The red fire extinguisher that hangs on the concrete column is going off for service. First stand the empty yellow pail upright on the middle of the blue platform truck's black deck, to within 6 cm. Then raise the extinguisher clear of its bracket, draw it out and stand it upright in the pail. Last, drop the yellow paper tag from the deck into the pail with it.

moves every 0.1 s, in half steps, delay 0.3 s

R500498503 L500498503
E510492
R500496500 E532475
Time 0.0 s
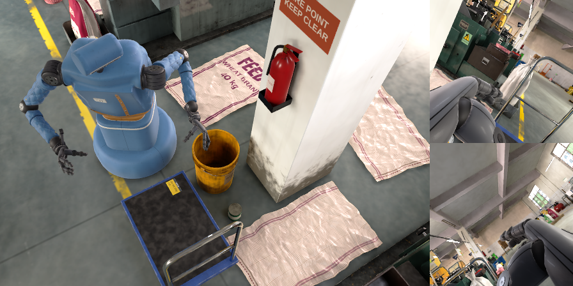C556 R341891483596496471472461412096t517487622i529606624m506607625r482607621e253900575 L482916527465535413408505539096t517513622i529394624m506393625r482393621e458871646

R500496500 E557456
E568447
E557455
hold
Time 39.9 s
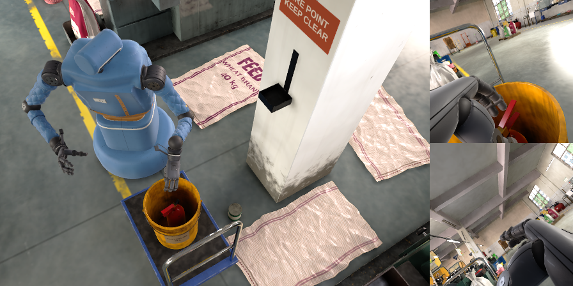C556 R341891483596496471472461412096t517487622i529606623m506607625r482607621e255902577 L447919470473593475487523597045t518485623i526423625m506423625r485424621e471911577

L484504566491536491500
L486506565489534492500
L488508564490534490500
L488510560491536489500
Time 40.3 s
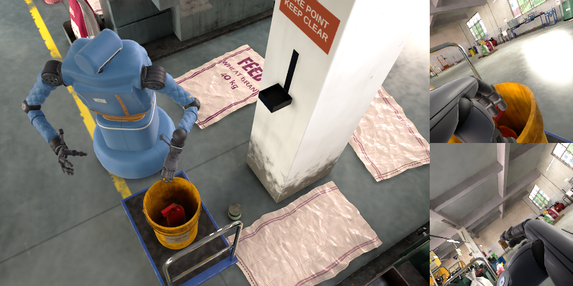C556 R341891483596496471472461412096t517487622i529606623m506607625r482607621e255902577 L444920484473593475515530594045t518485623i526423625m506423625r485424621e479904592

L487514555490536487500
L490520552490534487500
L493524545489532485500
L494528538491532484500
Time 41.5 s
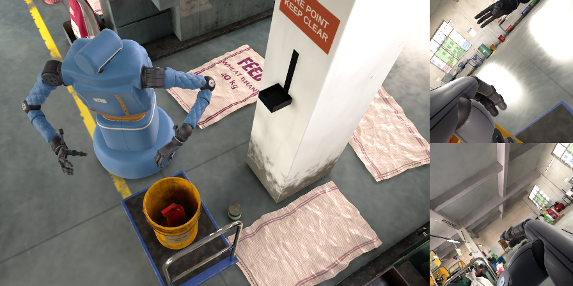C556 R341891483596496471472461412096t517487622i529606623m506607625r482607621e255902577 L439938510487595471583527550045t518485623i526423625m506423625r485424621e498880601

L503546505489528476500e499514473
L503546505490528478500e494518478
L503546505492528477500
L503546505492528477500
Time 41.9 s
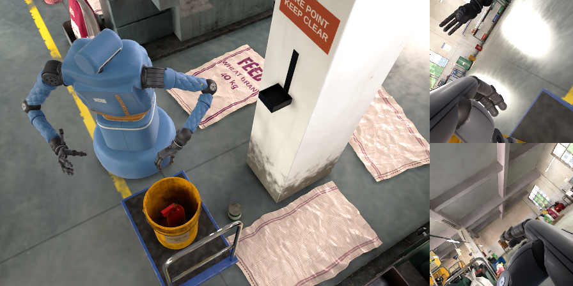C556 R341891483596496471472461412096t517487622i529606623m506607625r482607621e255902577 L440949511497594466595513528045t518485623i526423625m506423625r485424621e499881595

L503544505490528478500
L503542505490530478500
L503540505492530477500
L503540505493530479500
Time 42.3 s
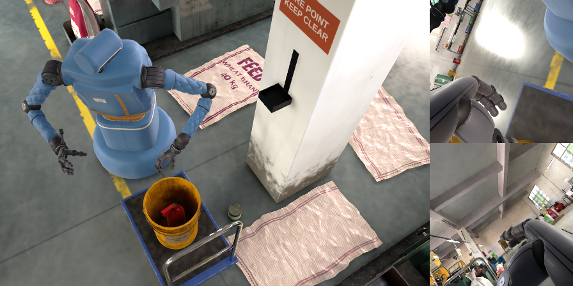C556 R341891483596496471472461412096t517487622i529606623m506607625r482607621e255902577 L441959512505591460600498507045t518485623i526423625m506423625r485424621e498885591

L503538505491530480500
L503536505491530480500
L500534504494530481500
L502532503494532481500
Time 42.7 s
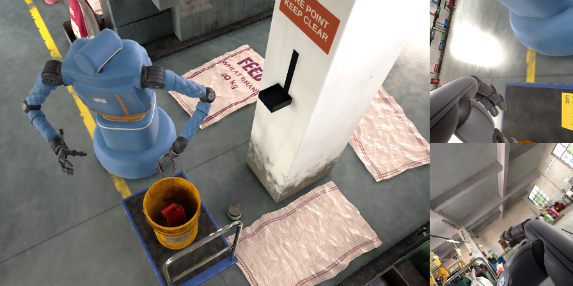C556 R341891483596496471472461412096t517487622i529606623m506607625r482607621e255902577 L442968513509588453598483487045t518485623i526423625m506423625r485424621e497887587

L502528503494532481500
L503528505494532481500
L502526503494532481500
L504524503495532482500
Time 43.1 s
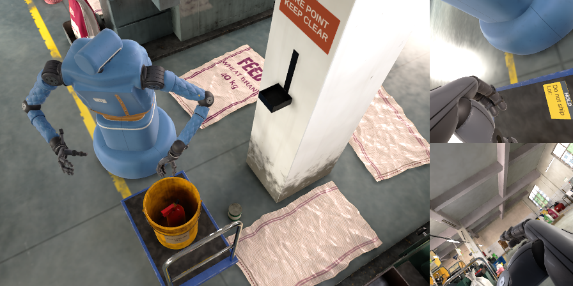C556 R341891483596496471472461412096t517487622i529606623m506607625r482607621e255902577 L442976513510583446588468466045t518485623i526423625m506423625r485424621e495890583

L504522503495532482500
L502522503495532482500e487516489
L502522503495532482500
L504524503494532481500
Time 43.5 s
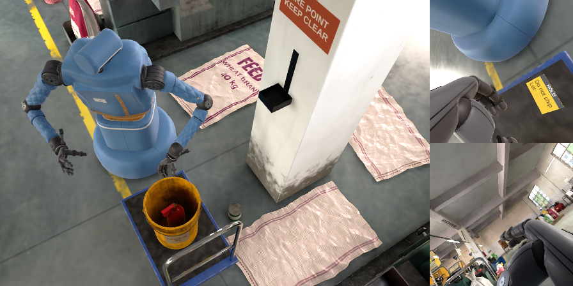C556 R341891483596496471472461412096t517487622i529606623m506607625r482607621e255902577 L443983513507579439570453446045t518485623i526423625m506423625r485424621e493893579

L504522503494532481500
L502522503495532482500
L504522503495532482500
L504524503494532481500
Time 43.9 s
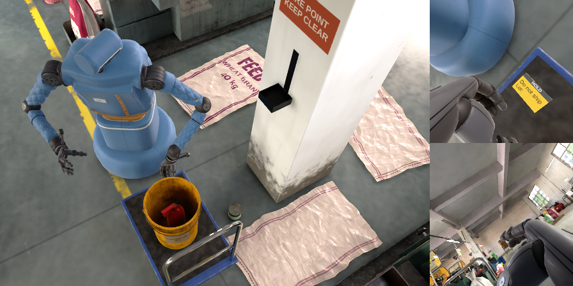C556 R341891483596496471472461412096t517487622i529606623m506607625r482607621e255902577 L444988513503576435550443435045t518485623i526423625m506423625r485424621e491895577

L503524501494532481500
L504524503495532482500
L504528503495532482500
L504536500495530482500
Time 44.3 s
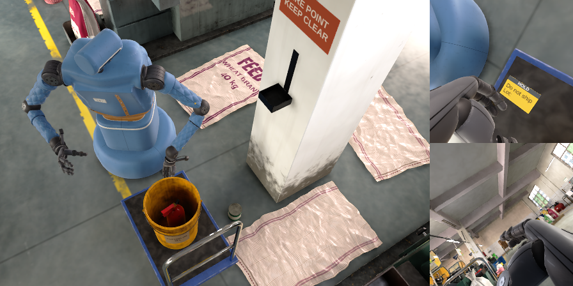C556 R341891483596496471472461412096t517487622i529606623m506607625r482607621e255902577 L444994514496573431521434428045t518485623i526423625m506423625r485424621e488899574

L506552494496526484500
L510564490496518489500
L509558491499510494500
L507542492
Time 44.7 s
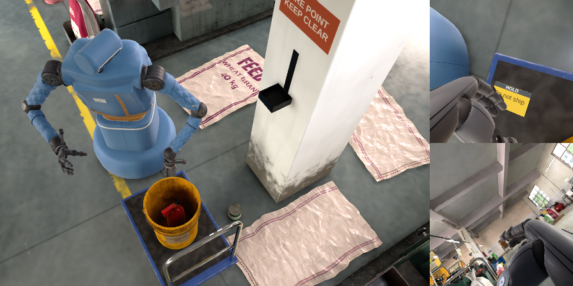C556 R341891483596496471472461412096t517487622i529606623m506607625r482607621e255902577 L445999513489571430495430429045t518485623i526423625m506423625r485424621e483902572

L502520495
L500504500
hold
hold
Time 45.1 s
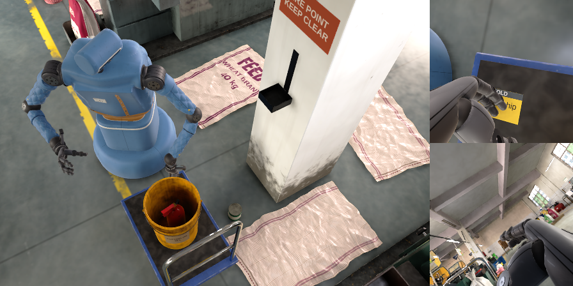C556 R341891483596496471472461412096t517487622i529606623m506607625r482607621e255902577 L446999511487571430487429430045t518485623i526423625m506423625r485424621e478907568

L505502493
L511508482
L511514478
L510518481
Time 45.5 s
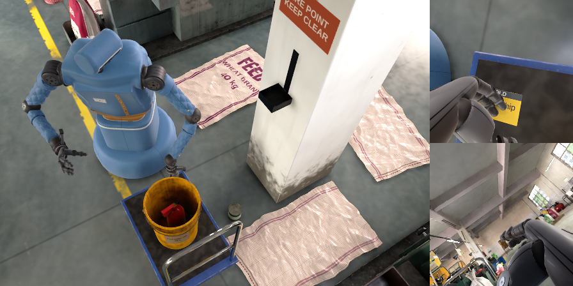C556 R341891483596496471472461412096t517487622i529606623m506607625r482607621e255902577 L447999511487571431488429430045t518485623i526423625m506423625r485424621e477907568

L506518490
L502514499
L499510503m500495501
Li500498500m500488502
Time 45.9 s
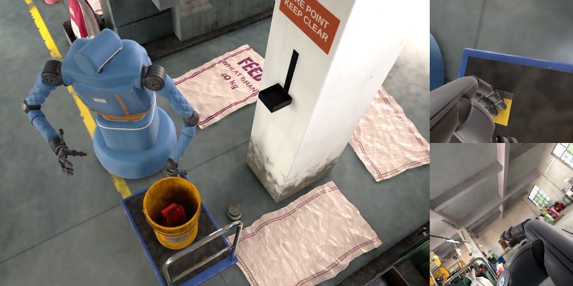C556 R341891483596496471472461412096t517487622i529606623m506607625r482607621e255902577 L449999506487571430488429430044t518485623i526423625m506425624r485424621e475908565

Li500495501
Li501493501
L497506504i501492501m500487502
L487502510i501491501
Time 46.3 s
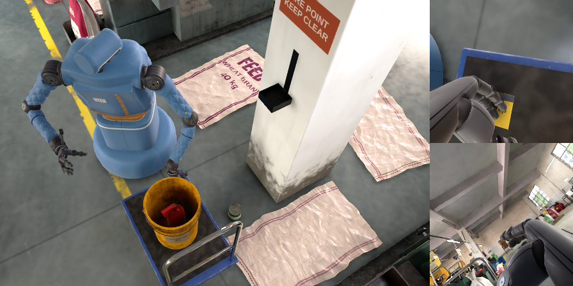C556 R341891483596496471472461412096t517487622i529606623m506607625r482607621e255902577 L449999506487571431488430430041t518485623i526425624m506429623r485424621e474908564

L473500517i501490500m500487502e487512518
L460500522m500487502
L451504527m500487502
L450504526i500496500
L449506528i500499500m500490501
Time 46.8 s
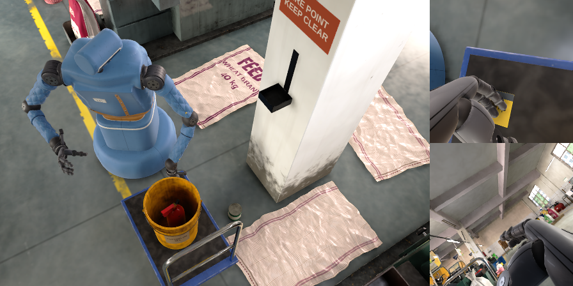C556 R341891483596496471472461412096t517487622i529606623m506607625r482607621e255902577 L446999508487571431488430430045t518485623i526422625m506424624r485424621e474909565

L459506525i500502500m500492501
L468504520i500504500m500493501
L482490517496502500500i500504500m500494501
L489476522494506501500i500502500m500495501
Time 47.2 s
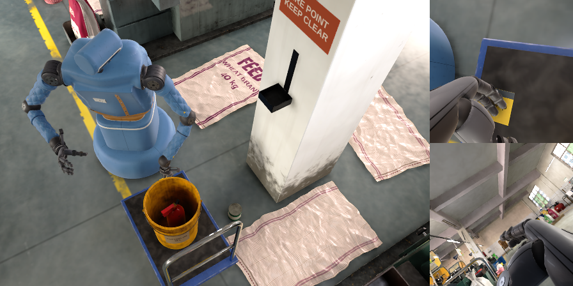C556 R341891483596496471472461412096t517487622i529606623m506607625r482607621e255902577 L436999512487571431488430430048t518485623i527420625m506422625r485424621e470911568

L487478542489514504500m500501500
L475490567485524506500m500505499
L471496580483528507500m500505499
L471498580483528507500
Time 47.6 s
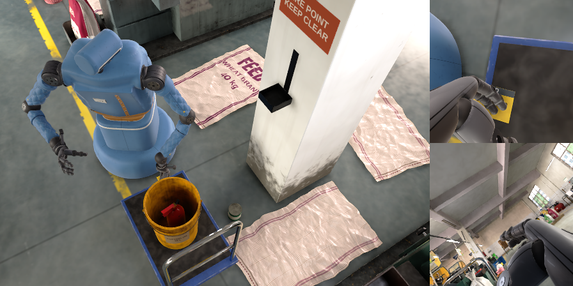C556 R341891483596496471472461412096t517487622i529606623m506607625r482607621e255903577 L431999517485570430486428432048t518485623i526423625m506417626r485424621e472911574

L474502576483530507500e500492557
L476508568483530507500e491496553
L484530546483528507500
L494552522486526508500
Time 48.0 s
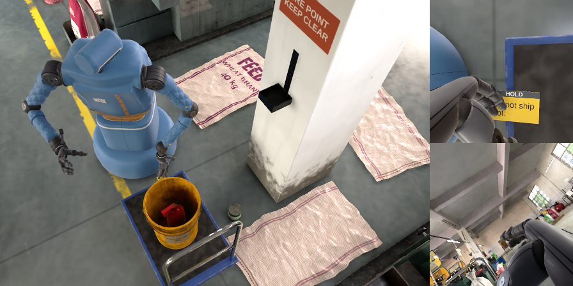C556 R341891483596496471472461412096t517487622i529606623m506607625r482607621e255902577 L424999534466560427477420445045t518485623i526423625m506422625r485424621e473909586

L499552507490520506500
L500540504493516504500
L501522502
L503506501498502501500
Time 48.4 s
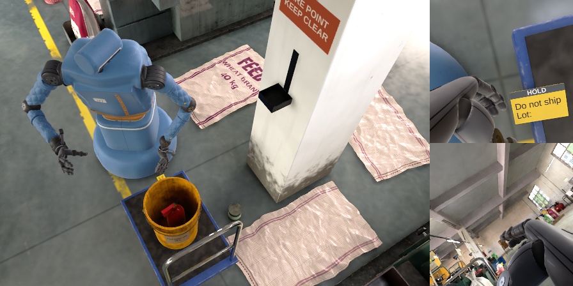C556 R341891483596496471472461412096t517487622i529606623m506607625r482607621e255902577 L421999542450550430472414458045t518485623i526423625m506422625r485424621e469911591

hold
hold
hold
hold
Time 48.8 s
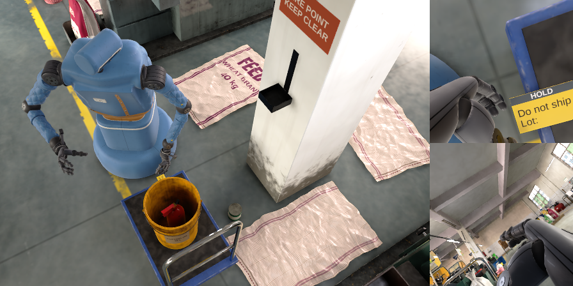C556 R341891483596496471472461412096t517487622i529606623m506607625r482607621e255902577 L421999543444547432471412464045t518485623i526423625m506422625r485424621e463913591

hold
L499500498
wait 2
L501498502
hold
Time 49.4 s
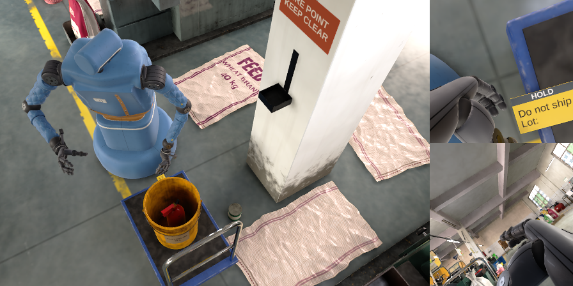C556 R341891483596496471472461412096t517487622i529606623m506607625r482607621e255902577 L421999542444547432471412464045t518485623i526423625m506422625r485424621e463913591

L504498495t499495500i500505500m500505500r500505500
L513498486
L520498478i500505500m500506500r500505500
L521500472t500496500i500505500m500506500r500505500
L520498470i500505500m500506500r500505500
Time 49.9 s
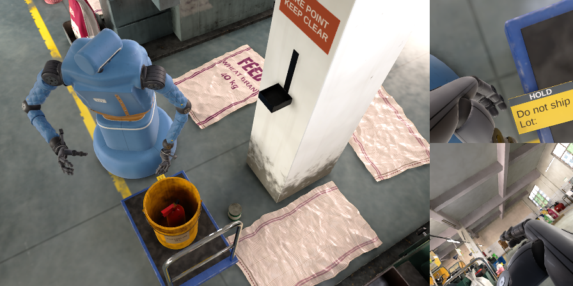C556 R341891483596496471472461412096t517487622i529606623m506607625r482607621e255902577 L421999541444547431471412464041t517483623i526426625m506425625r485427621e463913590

L520498475t500497500i500505500m500506500r500505500
L515498485t500496500i500505500m500506500r500505500
L507498492i500505500m500506500r500505500
Lt500496500i500505500m500506499r500505500
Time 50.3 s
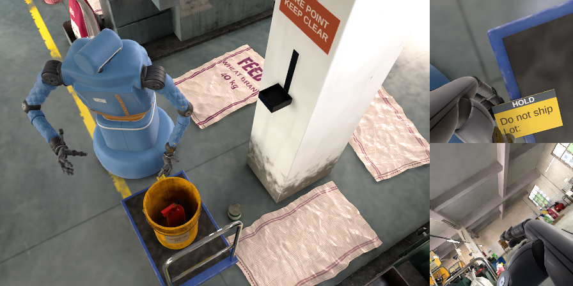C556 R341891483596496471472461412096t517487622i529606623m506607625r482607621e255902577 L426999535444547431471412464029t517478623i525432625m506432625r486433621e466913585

L502498499499500498500t500496501i499506500m500506500r500505500
Lt500496501i499506500m500505500r500505500
Lt500495500i499507499m500505500r500505500
Lt500493500i499507500m500506500r500505500
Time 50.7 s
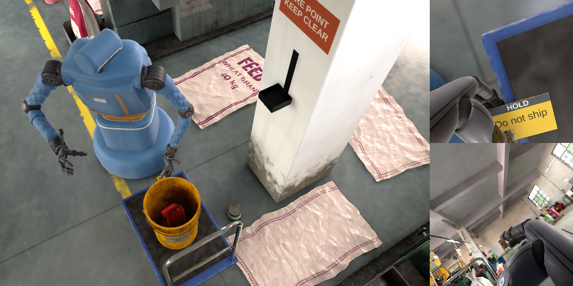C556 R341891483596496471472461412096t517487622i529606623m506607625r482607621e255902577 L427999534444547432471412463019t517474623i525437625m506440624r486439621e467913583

Lt500493500i499506500m500505500r500505500
Lt500494500i499506500r500504500
Lt500493500
Lt500493498i500505498m500502499r500505500
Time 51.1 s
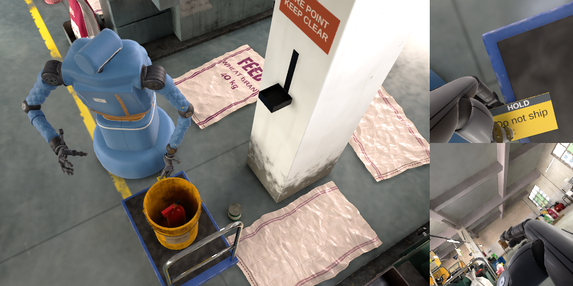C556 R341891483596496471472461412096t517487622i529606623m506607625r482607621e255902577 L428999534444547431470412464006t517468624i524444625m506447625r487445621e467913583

Lt502484494i499509496m500506497
Lt503476489i499513494m500509495
Lt503480491i499510495
Lt503480491i499511495m500510495
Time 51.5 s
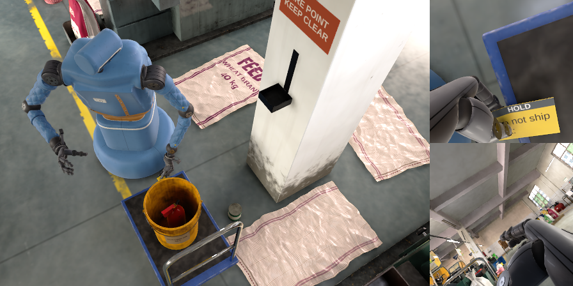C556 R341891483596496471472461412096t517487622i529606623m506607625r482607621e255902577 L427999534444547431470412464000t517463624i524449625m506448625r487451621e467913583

Lt503480492
hold
hold
hold
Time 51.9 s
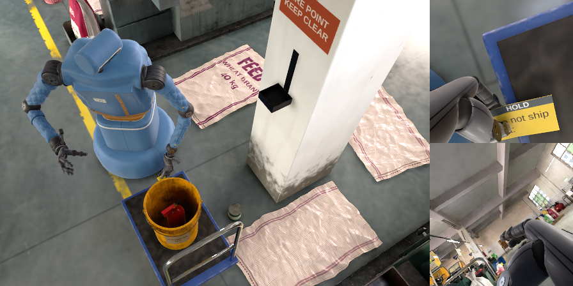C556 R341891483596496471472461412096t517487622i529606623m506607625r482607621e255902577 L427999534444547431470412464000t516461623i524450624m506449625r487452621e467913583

L498498501
hold
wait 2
L499480503
L500456500
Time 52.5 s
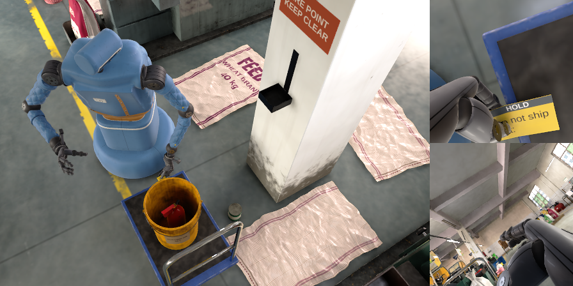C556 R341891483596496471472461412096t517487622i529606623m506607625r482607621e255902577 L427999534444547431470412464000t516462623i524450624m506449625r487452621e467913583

L499434498503498501500
L496418493504496503500t503478491i499512495
L495408487510492506500e569452475
L494400476516488507500t504476489i499514494m500510495
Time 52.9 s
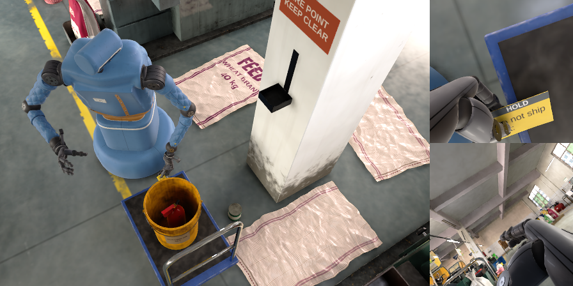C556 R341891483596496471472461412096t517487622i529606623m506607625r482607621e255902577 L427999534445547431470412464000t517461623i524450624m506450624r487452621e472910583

L491396471519484510500t504473488i499515493m500511494
L489394467522480511500t505472487i499516493
L488394466525478511500
L488394463525480511500
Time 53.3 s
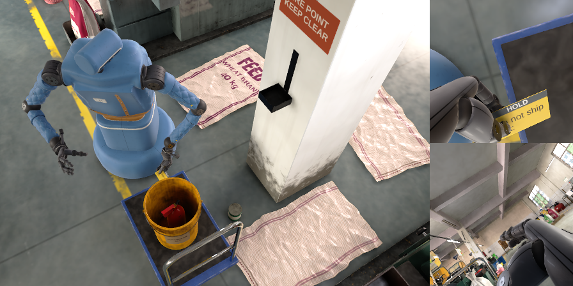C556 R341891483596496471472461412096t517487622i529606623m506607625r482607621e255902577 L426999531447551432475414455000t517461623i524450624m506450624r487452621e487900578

L488394463525480511500
L488392463525478511500
L488392463525478511500
L487394464525478511500
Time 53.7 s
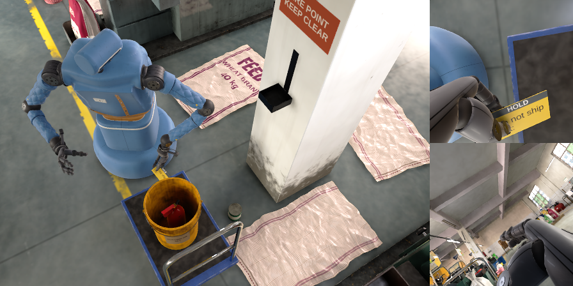C556 R341891483596496471472461412096t517487622i529606623m506607625r482607621e255902577 L424978523454560435492424435000t517461623i524450625m506450624r487452621e498885565

L486394462523478512500
L488392463525478511500
L488392463525478511500
L488394463525478511500
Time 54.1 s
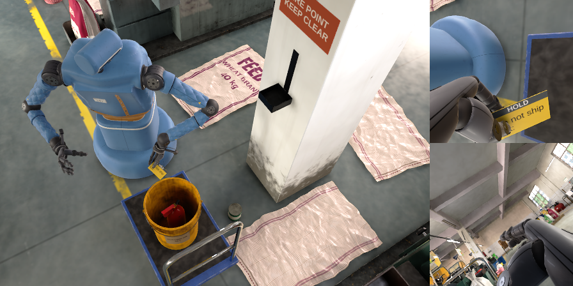C556 R341891483596496471472461412096t517487622i529606623m506607625r482607621e255902577 L422959517459568440507436423000t517461623i524450625m506450624r487452621e502878560

L489396460525478511500
L492396457525478511500
L498404448525478511500
L505412440526478513500
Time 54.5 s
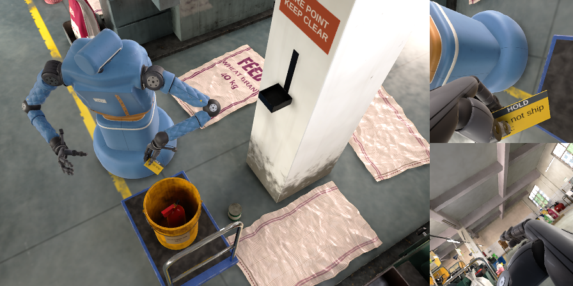C556 R341891483596496471472461412096t517487622i529606623m506607625r482607621e255902577 L420936510462576447525453415000t517461623i524450625m506450624r487452621e503871554

L516426429526476513500
L525440422525476511500
L534456412526478510500
L540470407526478510500t504475488i499514493
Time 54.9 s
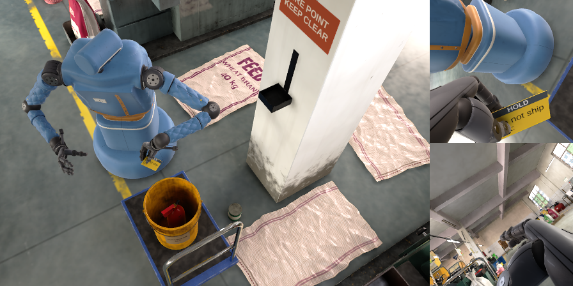C556 R341891483596496471472461412096t517487622i529606623m506607625r482607621e255902577 L420914498463583458544476414000t517461623i524450625m506450624r487452621e501868545

L546480406525476511500t504473488i499515493
L547488407524478510500t505472487
L544504411521480509500
L538524421518482508500
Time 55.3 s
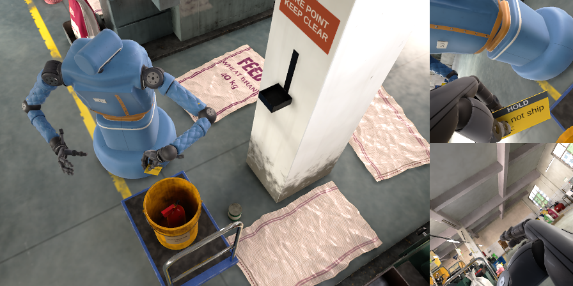C556 R341891483596496471472461412096t517487622i529606623m506607625r482607621e255902577 L427906481463587468558495418000t517461623i524450625m506450624r487452621e497869537

L528548448514488504500
L515566473507494501500
L507576492
L502576499499498498500
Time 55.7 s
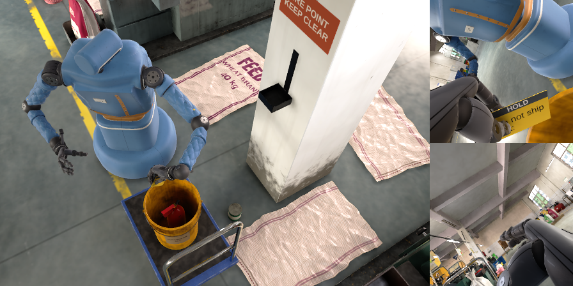C556 R341891483596496471472461412096t517487622i529606623m506607625r482607621e255902577 L437907462459589477569513429000t517461623i524450625m506450624r487452621e488871526

L499572503t503479491i499512495m500510495e481520495
L499568503t503481492i499511495m500509495
L499556503
L499542503
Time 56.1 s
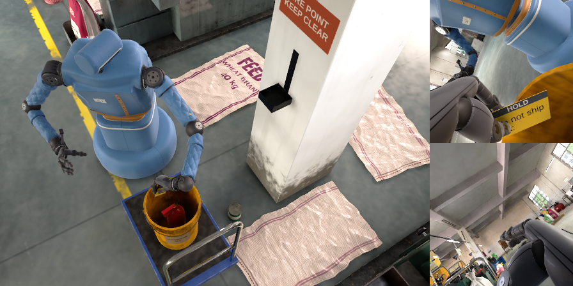C556 R341891483596496471472461412096t517487622i529606623m506607625r482607621e255902577 L439923459459589480570517431000t517461623i524450625m506450624r487452621e482876523

L499522503
hold
hold
hold
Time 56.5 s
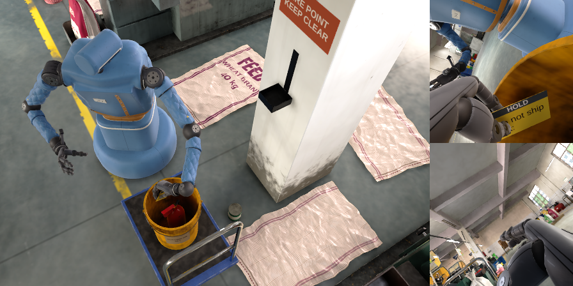C556 R341891483596496471472461412096t517487622i529606623m506607625r482607621e255902577 L439936459459589479571516431000t517462623i524450624m506450624r487452621e478880522

hold
hold
L501494502
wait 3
L499494503t501490497i500505498m500505498
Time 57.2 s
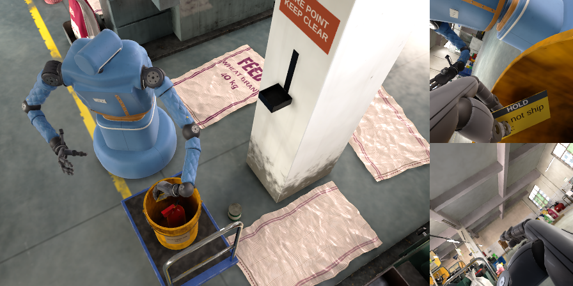C556 R341891483596496471472461412096t517487622i529606623m506607625r482607621e255902577 L439937459460589479571516431000t517462623i524450624m506450624r487452621e478880522

Lt499500500i500501500m500501500
L499492503t500501500i500499500m500499500r500499500
Lt500501500i500499500m500498500r500498500
L498492501t500501499i500496500m500497499r500497500
L498488501t500502500m500497500r500496500
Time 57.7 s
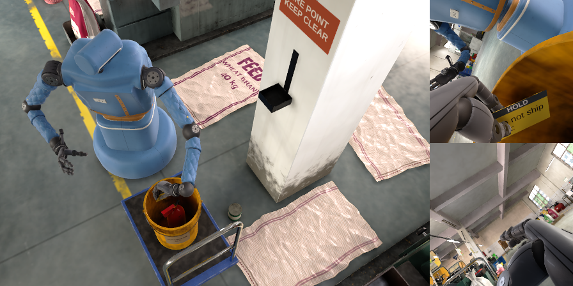C556 R341891483596496471472461412096t517487622i529606623m506607625r482607621e255902577 L439936459460589479571516431000t516463624i524449625m506450625r487452621e478880522

L497470504t500508500i501488501m500489500r499486501
L499450507t500513500i501486500m500489499r499484500
L499426510t500517500i501486500m500486500r498481500
L497404511t500518500i502483499m500485500r498483500
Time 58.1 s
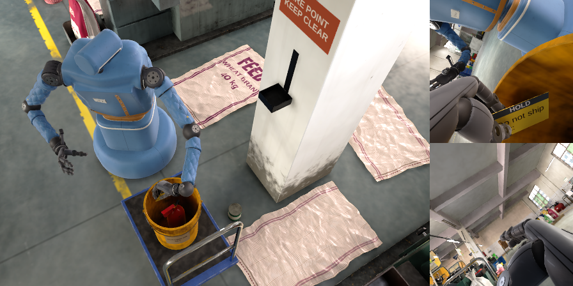C556 R341891483596496471472461412096t517487622i529606623m506607625r482607621e255902577 L438935459460589479571516431002t516465623i524446625m506447624r487449621e478879522

L495396512t500511500i501487500m500485501r499487500e527464503
L494400510t500504500m500489501r499492500
L496422509
L497448506m500498500
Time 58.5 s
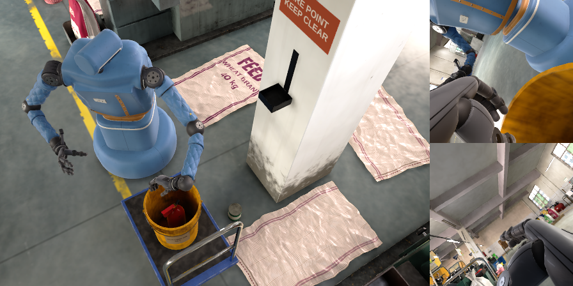C556 R341891483596496471472461412096t517487622i529606623m506607625r482607621e255902577 L438917461460589479571516431042t516485624i526425625m506428624r485425621e486873525

L499472503
hold
hold
L499498503
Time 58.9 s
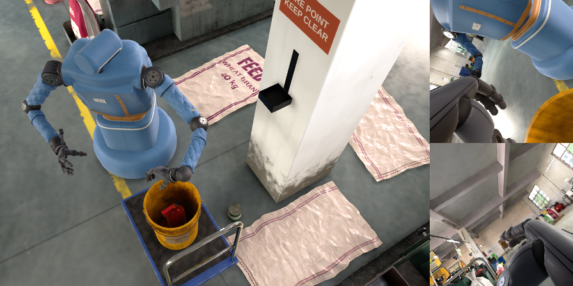C556 R341891483596496471472461412096t517487622i529606623m506607625r482607621e255902577 L437904462460589479571516431050t516486623i526421625m506420625r484420621e488870525

hold
L499498503
hold
hold
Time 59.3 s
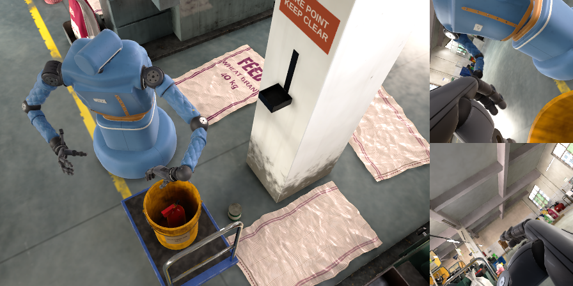C556 R341891483596496471472461412096t517487622i529606623m506607625r482607621e255902577 L437903462460589479571516431050t516486624i527421625m506420625r484420621e488869525

hold
hold
hold
hold
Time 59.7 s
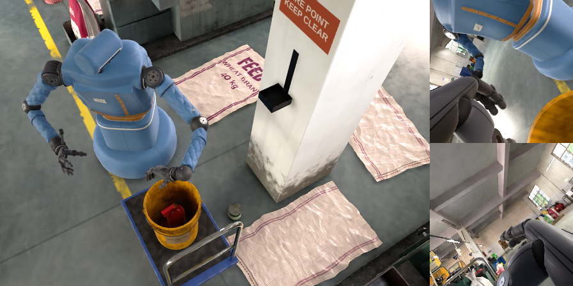C556 R341891483596496471472461412096t517487622i529606623m506607625r482607621e255902577 L437903462460589479571516431050t516486624i527421625m506420625r484420621e488869525

hold
hold
hold
hold
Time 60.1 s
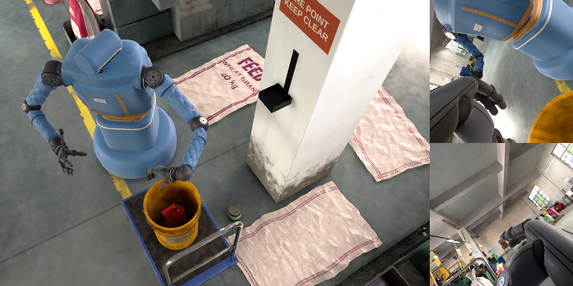C556 R341891483596496471472461412096t517487622i529606623m506607625r482607621e255902577 L437903462460589479571516431050t516486624i527421625m506420625r484420621e488869525

hold
hold
hold
hold
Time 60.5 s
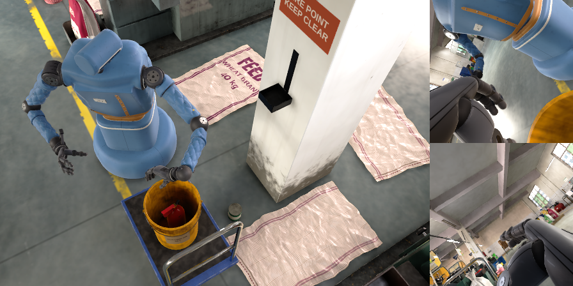C556 R341891483596496471472461412096t517487622i529606623m506607625r482607621e255902577 L437903462460589479571516431050t516486624i527421625m506420625r484420621e488869525

hold
hold
hold
hold
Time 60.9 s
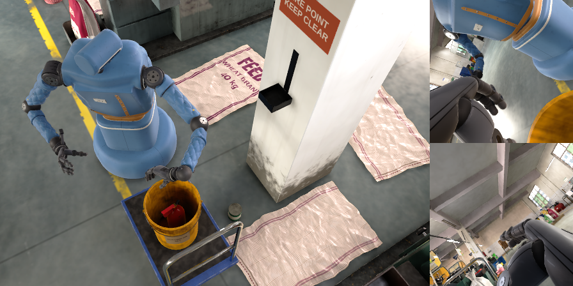C556 R341891483596496471472461412096t517487622i529606623m506607625r482607621e255902577 L437903462460589479571516431050t516486624i527421625m506420625r484420621e488869525

hold
hold
hold
hold
